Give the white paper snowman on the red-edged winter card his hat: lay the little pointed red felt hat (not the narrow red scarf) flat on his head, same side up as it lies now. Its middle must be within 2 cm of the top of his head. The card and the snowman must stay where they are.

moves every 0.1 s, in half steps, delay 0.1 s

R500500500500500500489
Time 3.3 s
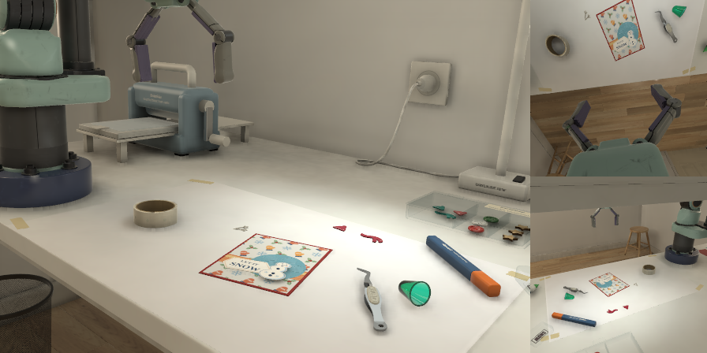C515 R484511376509600502583494444092e440430421

R506502504501502497500
R513504512502508493477
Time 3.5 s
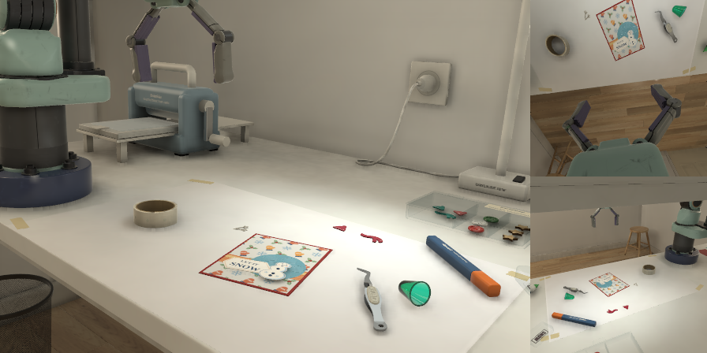C515 R484511376509600502583494444092e440430421

R530514527505516485500
R549522543508524477479
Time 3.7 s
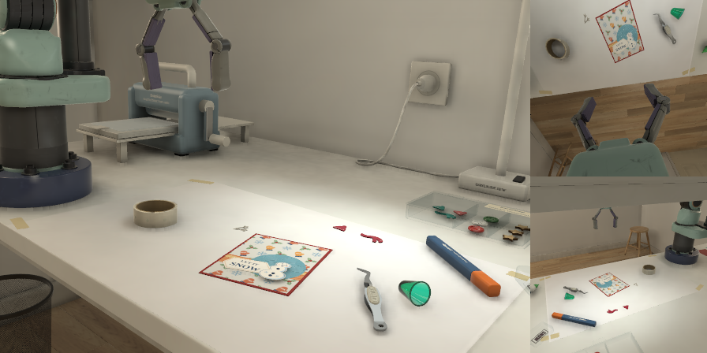C515 R485512377511599502581492442070e440430421

R568534559513530473500
R584542573514534471485
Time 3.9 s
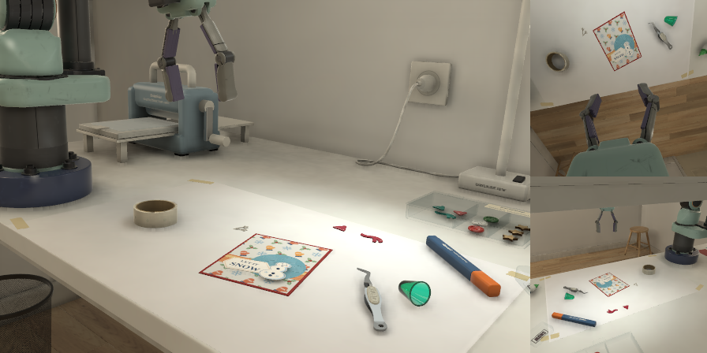C515 R489514381517598504577489437058e440430421

R591550579518536469500
R594556582517536468485
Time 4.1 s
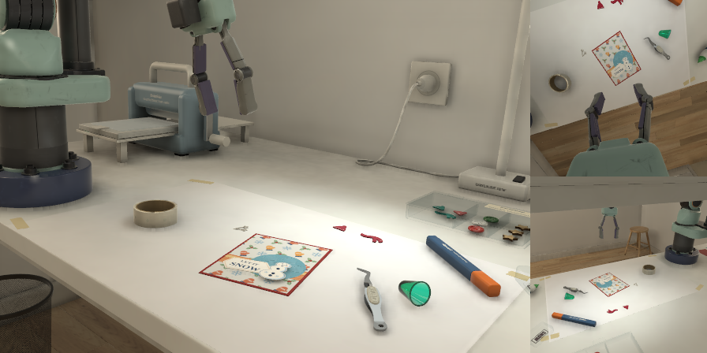C515 R496517387526596506569486429046e440430420

R592560582519534467500
R592564582522534468491
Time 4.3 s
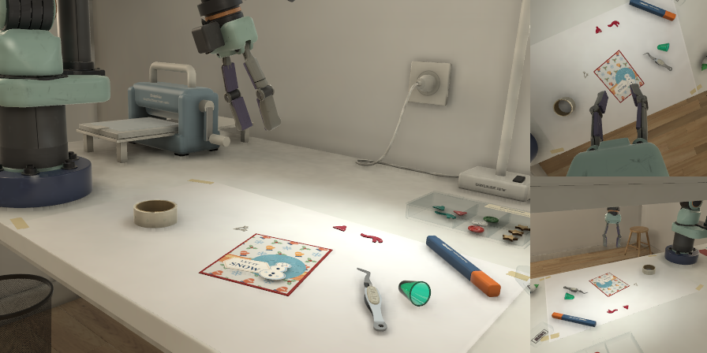C515 R503522394535593508560484422035e442432419

R589568579524532469500
R588572577526532468500
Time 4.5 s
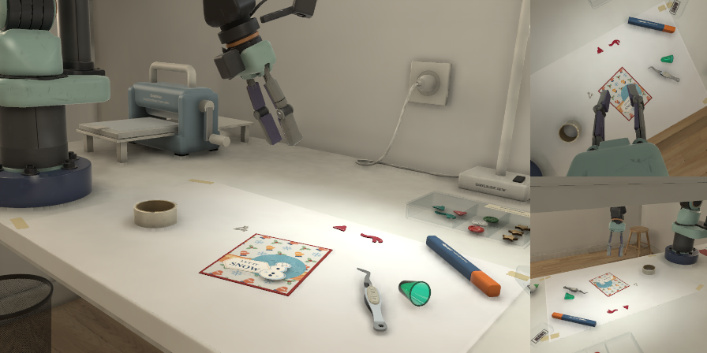C515 R511527400544589510551484415030e445434418

R585578574527530470500
R581584571527530470500
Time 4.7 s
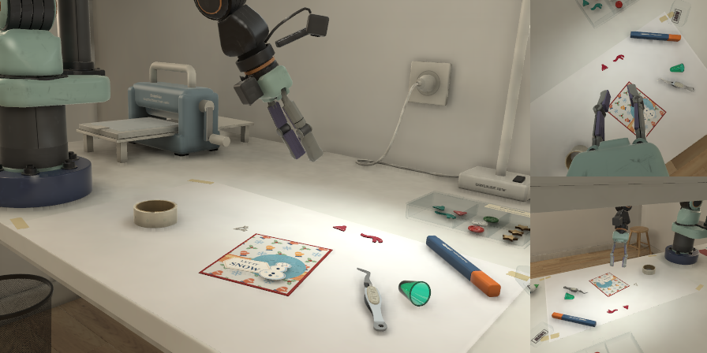C515 R518533407552584512542487410030e449438415

R571588562528528472500
R559588552526526473500
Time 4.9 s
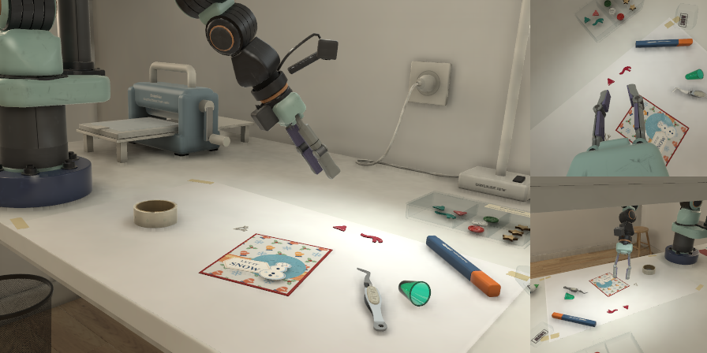C515 R525540413560579514533491406030e454444413

R542576537522520479500
R526560522514514486500
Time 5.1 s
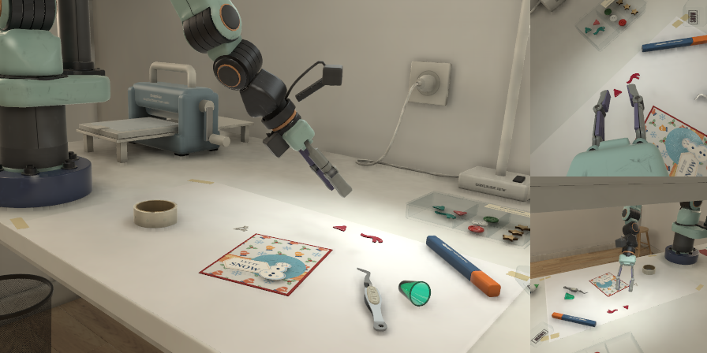C515 R530547417567573515526496403030e459451410

R513542510508506493500
R503528503
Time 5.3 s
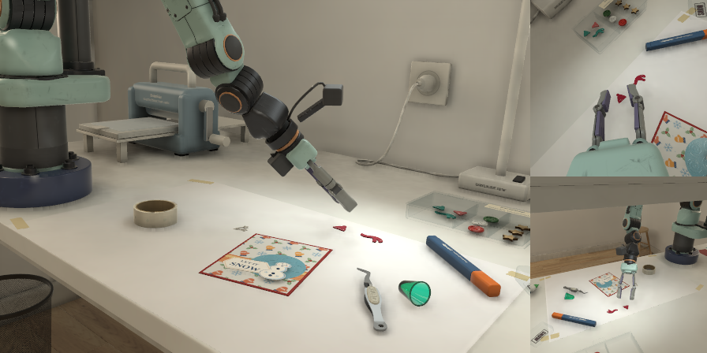C515 R531552419570570515522500402030e462458407

R500518500
R500512500
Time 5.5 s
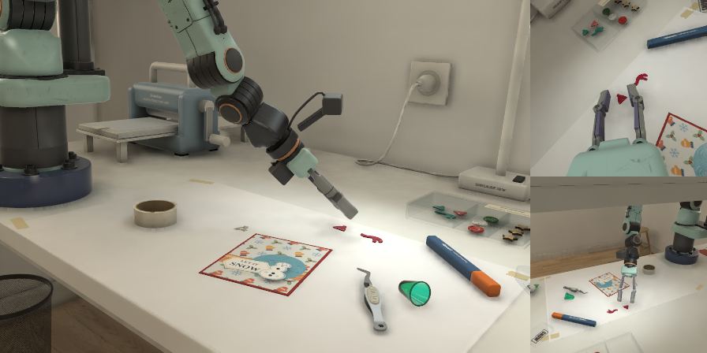C515 R532554419571569516522500402030e463461406

R500508500
hold
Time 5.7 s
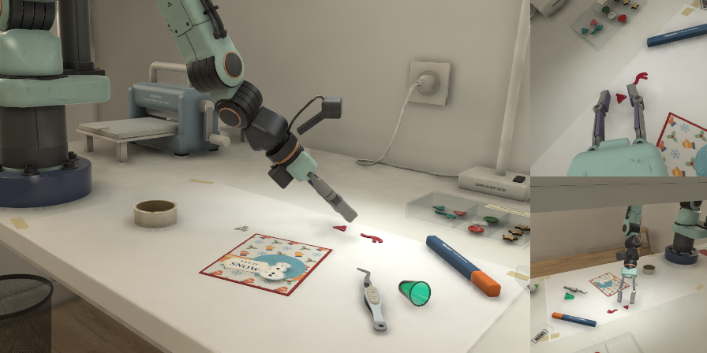C515 R532555419571569516522500402030e463462406

hold
hold
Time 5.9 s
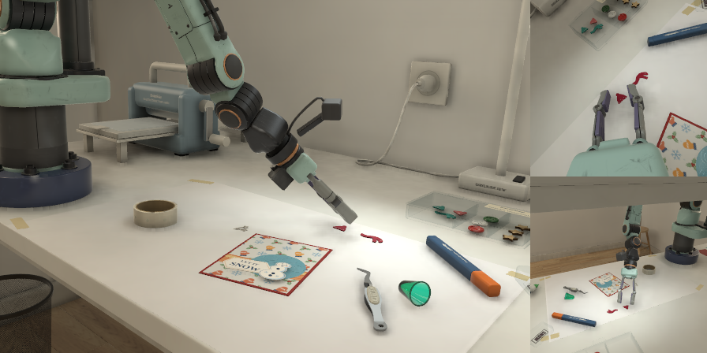C515 R532556419571569516522500402030e464462406

R500500500500500500493
R499504498500502500500
R497508499
R497512499500504500500
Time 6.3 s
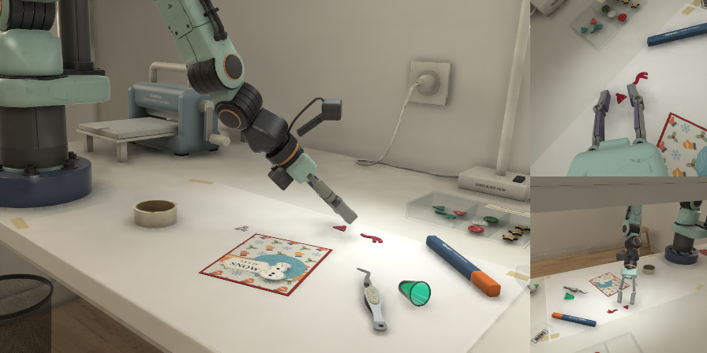C515 R532556419571569516522500402029e464462406

R497512499
R497514499
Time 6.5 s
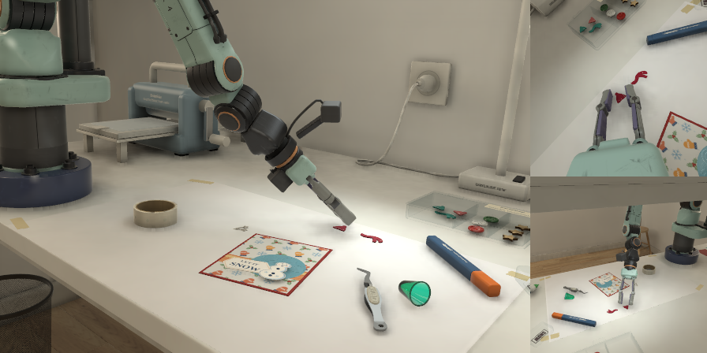C515 R532556419571569515521500402023e464463406

R497512499
R500510500
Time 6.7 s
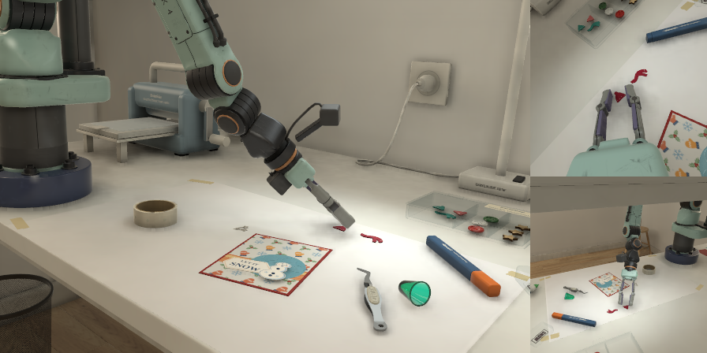C515 R531558419571569515520500402023e464464405

R500508500
R500508500
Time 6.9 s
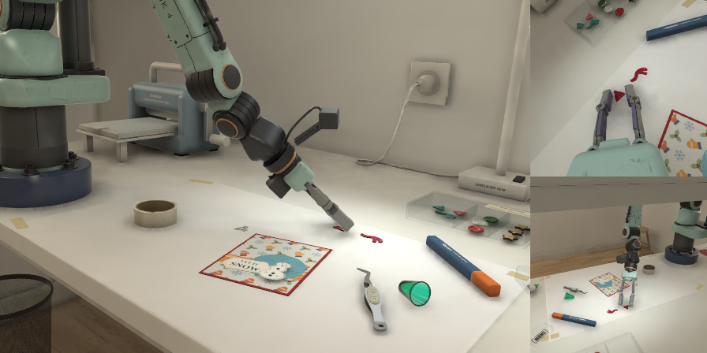C515 R531559419571569515520500402023e464464405

R500508500
R500506500
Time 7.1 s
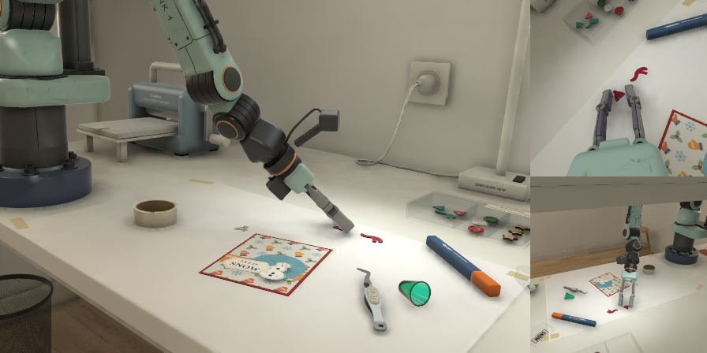C515 R531559419571569515520500402023e464465405

R500500500
hold
hold
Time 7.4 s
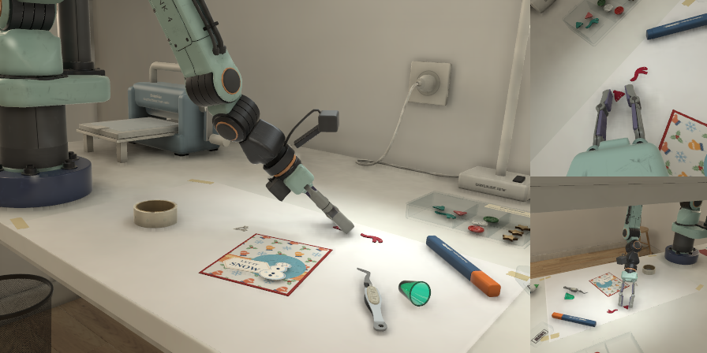C515 R531559419571569514520500402023e464465405

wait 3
R500508500
R500514500500500500494
R500516500
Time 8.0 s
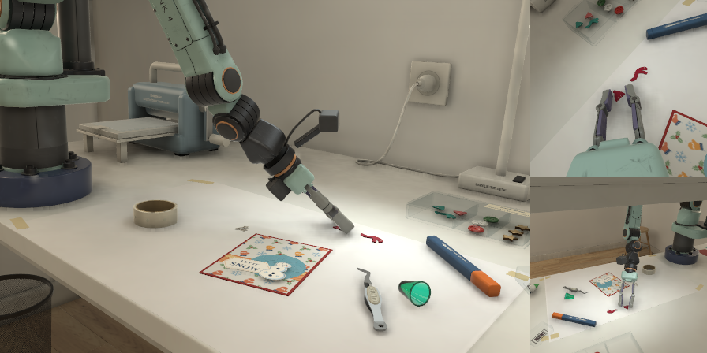C515 R531559419571569514520500402023e464465405

R500516500498500501493
R500516500499500503500
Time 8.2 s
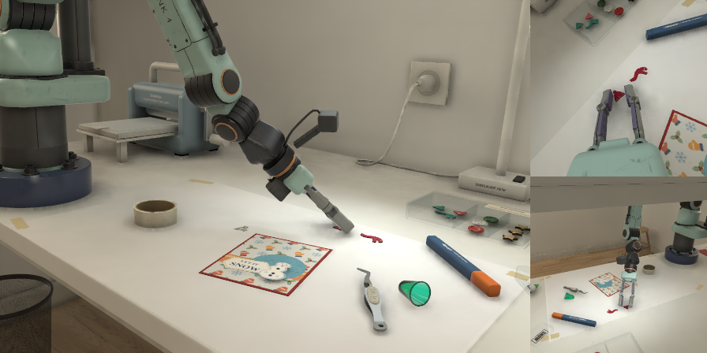C515 R531559419572568514520500402019e464465405

hold
hold
hold
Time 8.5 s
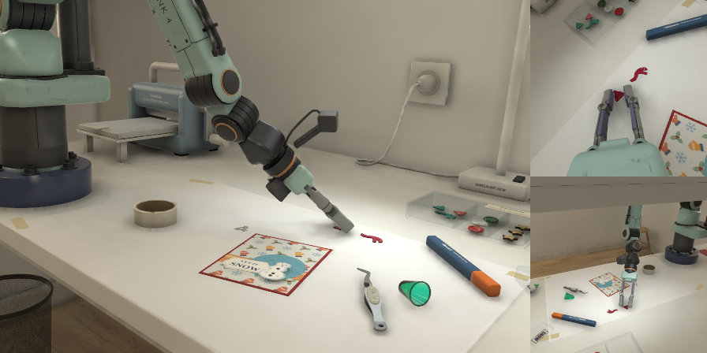C515 R531559419572568514520500402018e464466405

hold
R500512500
R500510500
R500506500
R500504500
R500500500
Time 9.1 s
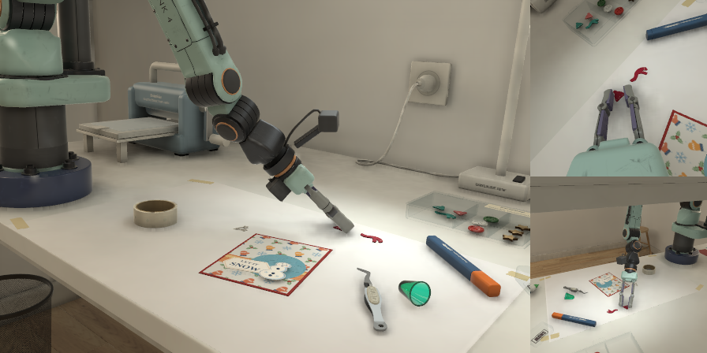C515 R531559419571569514520500402018e464465405

R497496499
R492484490500498500500
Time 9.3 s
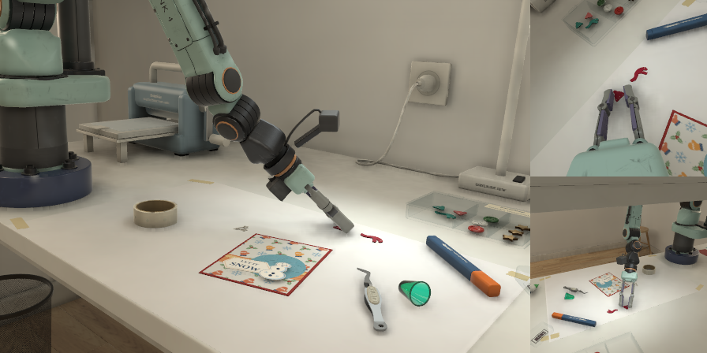C515 R531559419571569514520500402018e464465405

R484470474500494500500
R466462445500488500500
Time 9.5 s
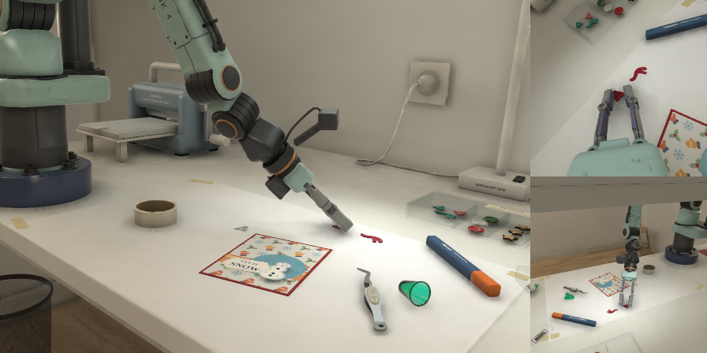C515 R531558418571569515520500402018e464465405

R447462418499484503500
R432472398499480503500
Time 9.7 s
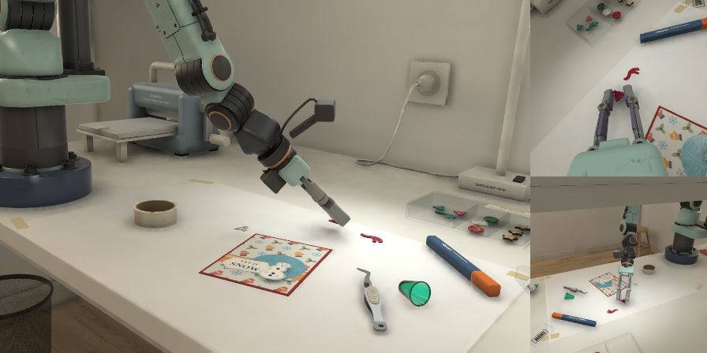C515 R528555413570569517524500403018e461462404

R429480390501480502500
R426494387500478500500
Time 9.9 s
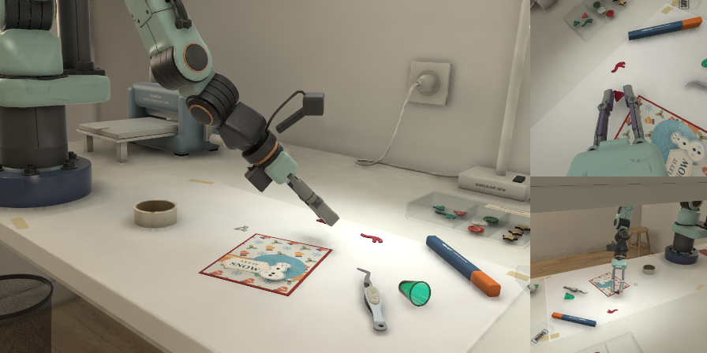C515 R522552405568570520529500404018e456460400

R427504389500480500500
R439518410500482500500
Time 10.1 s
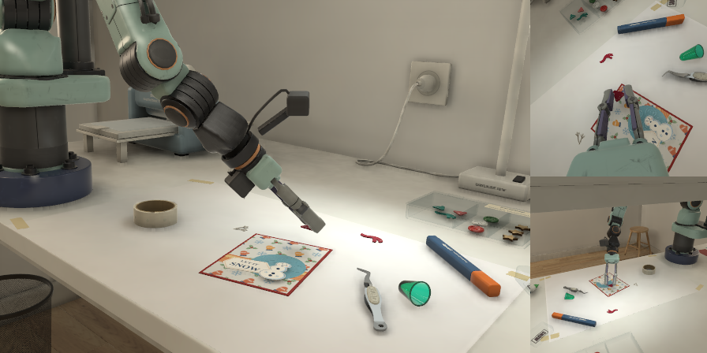C515 R517552396567570525534500406018e451460396

R457526433500488500500
R477526464500492500500
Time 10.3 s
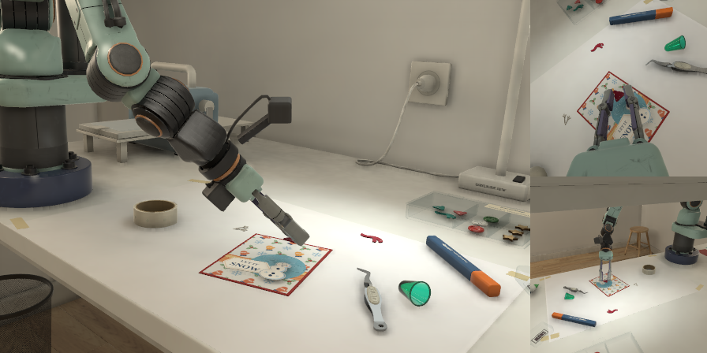C515 R512553388566570528539500408018e447463392

R489520483
R499512496
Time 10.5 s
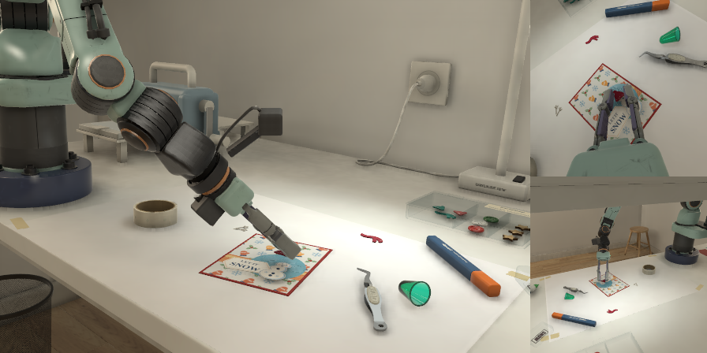C515 R510555385565570529541500409018e445466390

R499508498
hold
